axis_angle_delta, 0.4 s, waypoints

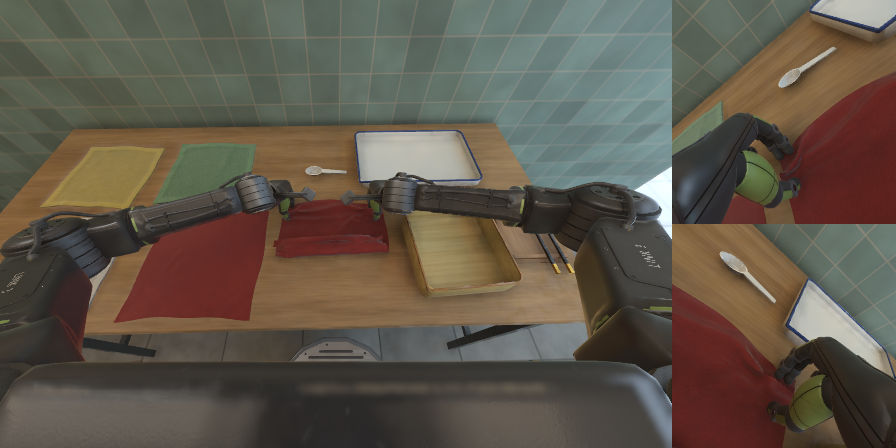R 504 -110 15, 1 -1 -100, 100 2 1, 29, tips 15 23 124, 23 67 125, 6 68 125, -10 40 66, -22 39 59. L 505 136 15, 0 -4 -100, -100 0 0, 29, tips 15 -23 125, 24 -67 126, 6 -68 125, -10 -40 66, -21 -39 60. Base. Head 0 57. Camera 91 0 584, 54 0 -84, 0 -100 0

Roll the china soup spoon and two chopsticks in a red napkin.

right position: -0.4 0.0 -0.2; rotation: -0.75 0.36 -0.56 0.2; gripper: 1.5; thumb: 0.0 0.7 0.0; index: 0.0 -0.8 0.0; middle: 0.0 -0.7 0.1; ring: 0.0 0.0 0.0; little: 0.1 0.0 0.0
left position: -0.4 0.2 -0.2; rotation: -0.86 -0.42 0.29 0.5; gripper: 1.4; thumb: 0.0 -0.8 0.0; index: 0.0 1.0 0.0; middle: 0.0 0.7 0.1; ring: 0.0 -0.1 0.0; little: 0.0 -0.1 0.0
base: 0.0 -0.1 0.0
head: -0.5 -0.1
